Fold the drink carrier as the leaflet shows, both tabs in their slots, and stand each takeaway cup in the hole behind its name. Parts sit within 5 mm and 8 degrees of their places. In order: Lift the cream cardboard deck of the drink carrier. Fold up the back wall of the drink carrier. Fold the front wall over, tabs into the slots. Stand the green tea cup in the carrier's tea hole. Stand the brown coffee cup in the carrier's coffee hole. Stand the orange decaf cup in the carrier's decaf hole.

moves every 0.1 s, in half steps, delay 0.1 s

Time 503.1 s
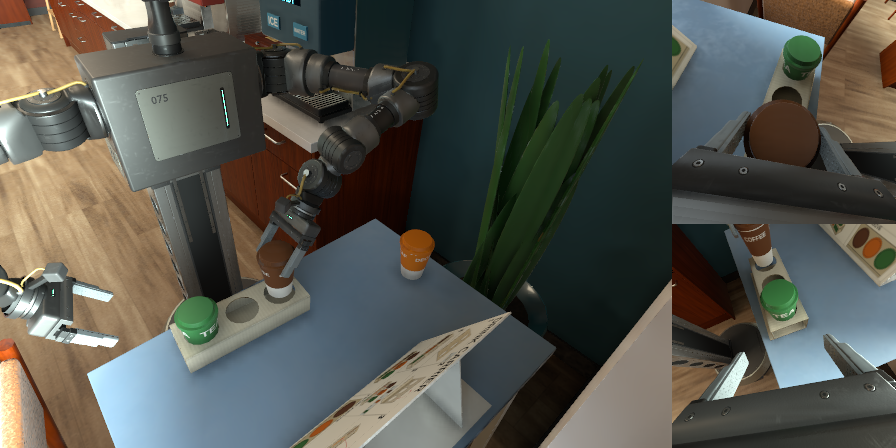C540 R398661371560574531546500411105e299598372 L468668413451577458435500576089e548592478

L500554500
L501550502
L501540502
L501530502e497518497
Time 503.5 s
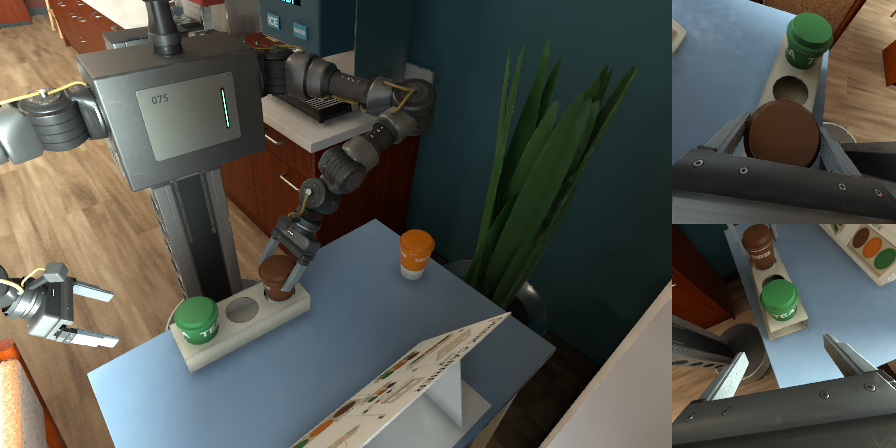C540 R399661371559574531546500411105e299598372 L468678413451577458435500576089e548601478

L500522500500500500516
L500512500
hold
hold
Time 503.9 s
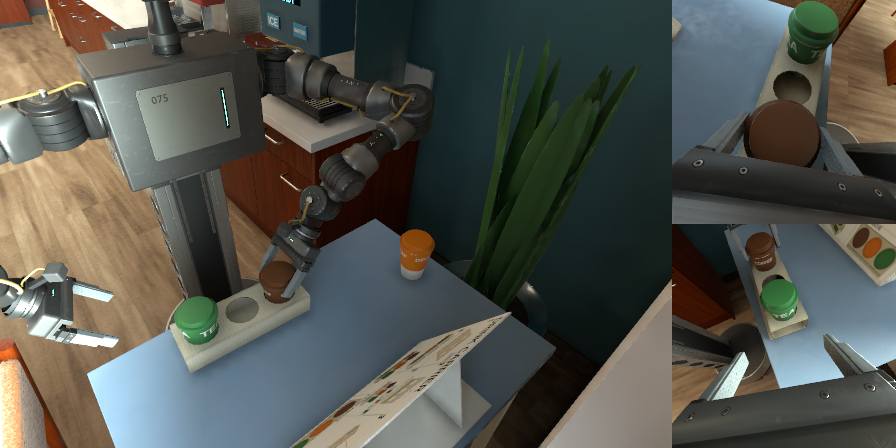C540 R398661371560574531546500411105e299598372 L468681413451577458435500576105e547603477

hold
hold
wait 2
L508478508
L520452515
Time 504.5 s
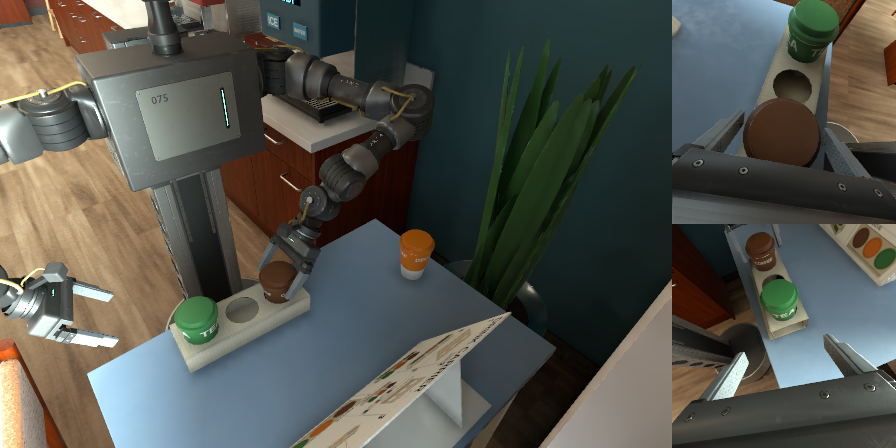C540 R398661371559574531546500411105e299598372 L468680413451577458435500576105e548602478

L533428525
L543418534500498500500
L570428541502488499500
L596448546504478498500e531448602
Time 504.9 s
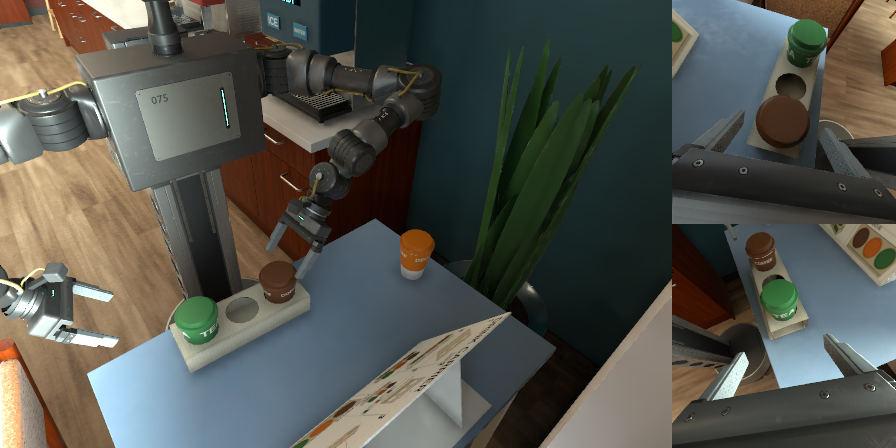C540 R398661371560574531546500411105e299598372 L477666419453577457433500574105e553591490

L617474549506470498500
L627490552507466497500
L632500554507464497500
L632500552507464497500e507494612
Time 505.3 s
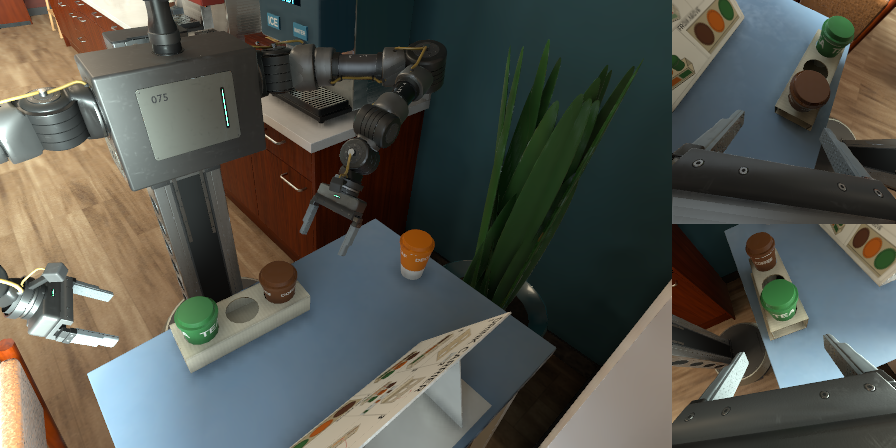C540 R399661371559574531546500411105e299598372 L502662430464579451418498557105e558586513

L632500552507464497500e501494607
L632498552507464497500e495496598
L632500552507462495500e492502586
L634498553508462494500
